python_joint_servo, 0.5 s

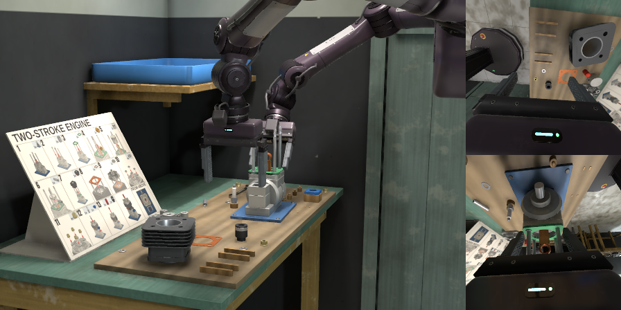R joints 90 42 -127 69 -31 45 -140, 565 -210 133, -3 63 -78, -100 -5 0, 80. L joints 105 43 -124 96 -60 12 52, 504 214 183, 0 -10 -99, 100 -2 0, 106. Torso joints 810. Base. Camera 28 1515 475, 34 -92 -17, -94 -35 0
right.servo_j([1.571, 0.739, -2.211, 1.202, -0.533, 0.794, -2.444])
right.gripper.move(0.080)
left.servo_j([1.839, 0.743, -2.168, 1.679, -1.055, 0.214, 0.909])
left.gripper.move(0.106)
torso.move(0.810)
base.move(0.000, 0.000, 0.000)

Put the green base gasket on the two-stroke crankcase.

right.servo_j([1.571, 0.737, -2.211, 1.199, -0.533, 0.796, -2.444])
right.gripper.move(0.095)
